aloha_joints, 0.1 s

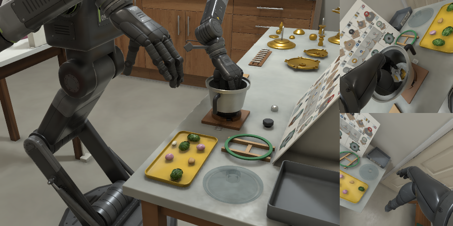R joints 51 76 -25 117 -107 86 -148, 424 -380 320, 0 0 -100, 100 0 0, 96, tips 15 -12 123, 21 106 124, 4 106 125, -13 107 122, -28 104 102. L joints 85 38 -112 114 37 -50 71, 439 75 77, 0 0 -100, -88 47 0, 27, tips 15 -17 124, 15 -76 125, 6 -43 70, -10 -41 61, -22 -40 55. Torso joints 339. Base. Camera 766 -984 584, -40 80 -46, 90 44 -3
[1.489, 0.664, -1.955, 1.984, 0.649, -0.876, 1.243, 0.28, 0.015, -0.017, 0.124, 0.015, -0.076, 0.125, 0.006, -0.043, 0.070, -0.010, -0.041, 0.061, -0.022, -0.040, 0.055, 0.885, 1.326, -0.435, 2.047, -1.874, 1.506, -2.577, 1.00, 0.015, -0.012, 0.123, 0.021, 0.106, 0.124, 0.004, 0.106, 0.125, -0.013, 0.107, 0.122, -0.028, 0.104, 0.102, 0.339, 0.000, 0.000, 0.000]

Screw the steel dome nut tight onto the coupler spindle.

[1.494, 0.666, -1.954, 1.988, 0.654, -0.878, 1.241, 0.28, 0.015, -0.018, 0.124, 0.015, -0.076, 0.125, 0.006, -0.044, 0.073, -0.010, -0.041, 0.062, -0.022, -0.040, 0.058, 0.885, 1.326, -0.435, 2.047, -1.874, 1.506, -2.577, 1.00, 0.015, -0.012, 0.123, 0.021, 0.106, 0.124, 0.004, 0.106, 0.125, -0.013, 0.107, 0.122, -0.028, 0.104, 0.102, 0.339, 0.000, 0.000, 0.000]
